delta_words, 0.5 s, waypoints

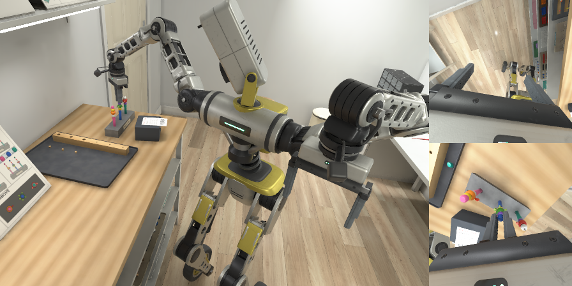R -395 596 1309, 0 100 0, -61 0 79, 13. L 232 368 417, 0 100 0, -81 0 58, 110. Base. Camera 742, 5 52 85, 99 -10 0

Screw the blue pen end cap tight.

R down 3 cw 29 close 3 L right 0 B500500500
